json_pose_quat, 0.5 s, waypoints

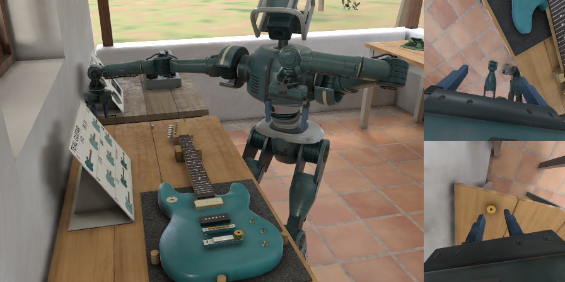R 331 -748 59, 1 1 -100, -95 31 -1, 42. L 378 176 245, 0 0 -100, 0 -100 0, 110. Base. Camera 1523 657 745, -76 -50 -42, -55 84 -2
{"right": {"position": [0.331, -0.748, 0.059], "rotation": [0.009, -0.589, 0.808, 0.001], "gripper": 0.042}, "left": {"position": [0.378, 0.176, 0.245], "rotation": [0.000, 1.000, 0.001, 0.000], "gripper": 0.110}, "base": [0.000, 0.000, 0.000]}

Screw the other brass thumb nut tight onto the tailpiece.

{"right": {"position": [0.338, -0.753, 0.018], "rotation": [0.008, -0.589, 0.808, 0.001]}}
